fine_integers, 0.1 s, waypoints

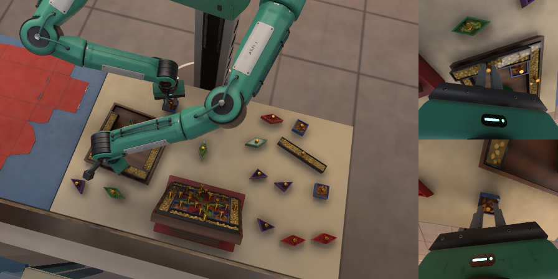R 335 -30 47, 0 0 -100, 48 -88 0, 24. L 638 -94 72, 0 -1 -100, -47 -88 1, 11. Base. Camera 806 247 1139, -33 -7 -94, -35 93 5
33486,-3029,4685,30405,7754,12,2381,63831,-9430,7175,30430,-7562,31,1118,0,0,0

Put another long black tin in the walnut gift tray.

33463,-3021,4174,30369,7869,15,2381,63851,-9397,6160,30519,-7564,123,17,-46,1,-4
